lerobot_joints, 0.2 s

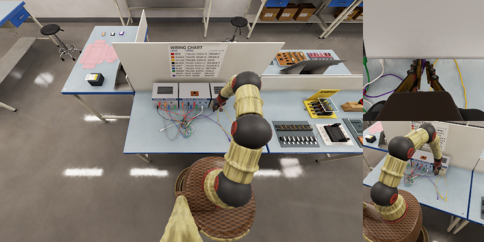R joints 12 48 39 66 7 19 -21, 687 -128 47, 16 1 -99, 4 -100 0, 11. Torso joints 415. Base. Head 0 63. Camera 43 189 1086, 45 0 -89, 0 -100 0
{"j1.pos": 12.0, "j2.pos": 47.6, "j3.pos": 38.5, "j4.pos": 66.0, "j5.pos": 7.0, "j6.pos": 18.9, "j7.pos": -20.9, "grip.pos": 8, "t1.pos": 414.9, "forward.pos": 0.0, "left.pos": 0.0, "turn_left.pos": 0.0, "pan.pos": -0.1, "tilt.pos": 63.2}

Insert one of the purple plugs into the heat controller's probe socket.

{"j1.pos": 11.7, "j2.pos": 48.9, "j3.pos": 37.3, "j4.pos": 64.3, "j5.pos": 6.5, "j6.pos": 20.2, "j7.pos": -20.2, "grip.pos": 5, "t1.pos": 414.9, "forward.pos": 0.1, "left.pos": 0.0, "turn_left.pos": 0.0, "pan.pos": -0.1, "tilt.pos": 63.2}
